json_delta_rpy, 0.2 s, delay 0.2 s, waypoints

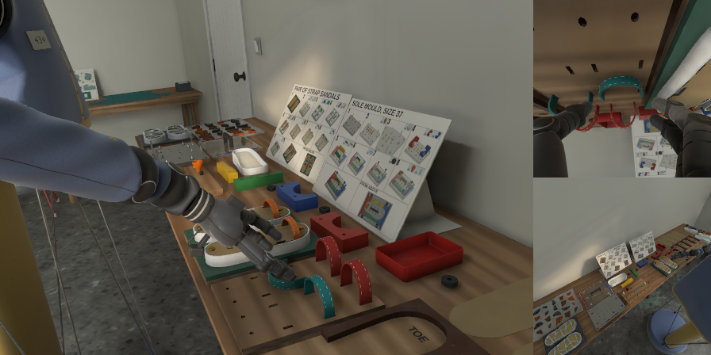R 620 -340 49, 69 20 -70, -18 98 11, 96, tips 0 -60 177, 15 58 178, -15 58 178. Base. Camera 589 -1138 474, 3 95 -32, 99 -6 -9

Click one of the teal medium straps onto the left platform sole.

{"arm": {"position": {"x": 1.1, "y": 0.1, "z": -1.5}, "rotation": {"roll": 0.0, "pitch": -0.1, "yaw": 0.0}, "thumb": {"thumb_x": 0.0, "thumb_y": -0.3, "thumb_z": 0.0}, "index": {"index_x": 0.0, "index_y": 0.7, "index_z": 0.0}, "middle": {"middle_x": 0.0, "middle_y": 0.7, "middle_z": 0.0}}, "base": {"forward": 0.1, "left": -0.1, "turn_left": 0.0}}
